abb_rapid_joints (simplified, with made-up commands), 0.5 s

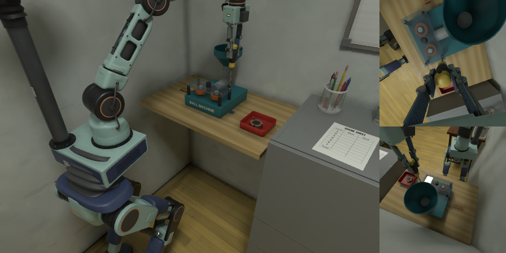R joints 18 34 -16 54 9 93 77, 546 -250 1088, 0 0 -100, 95 -30 0, 32. Torso joints 260. Base. Camera -446 -622 1425, 70 43 -57, 50 -86 -2
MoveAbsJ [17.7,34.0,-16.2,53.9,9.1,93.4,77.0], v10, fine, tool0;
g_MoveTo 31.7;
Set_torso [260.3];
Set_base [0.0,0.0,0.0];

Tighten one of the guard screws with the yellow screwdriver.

MoveAbsJ [13.8,34.6,-23.7,52.6,12.8,95.2,115.5], v60, fine, tool0;
g_MoveTo 22.6;
